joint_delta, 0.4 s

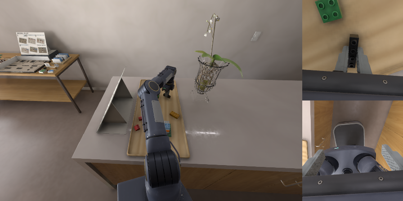R joints -41 18 1 60 -17 115 36, 369 -77 445, 0 0 -100, 0 -100 0, 110. L joints -96 -55 -123 43 -58 82 84, 297 759 33, -1 1 -100, 75 67 0, 14. Torso joints 581. Base. Head 76 44. Camera -8 83 679, 17 70 -70, 97 -24 0

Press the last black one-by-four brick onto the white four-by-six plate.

R500499500501500500500500 L603610541693550468620486 B500500500
